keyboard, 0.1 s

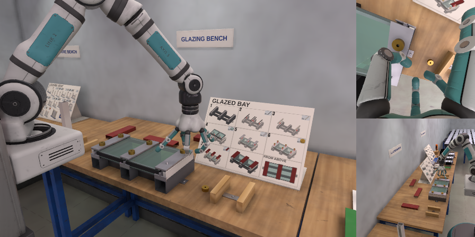R 36 391 847, -1 100 0, 39 0 -92, 38, tips 0 -27 133, 113 -37 129, 16 22 133, -16 22 132, -113 -36 129. Base. Camera 512, -1 30 96, 100 2 0

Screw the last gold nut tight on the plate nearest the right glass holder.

> d3 s4 e10
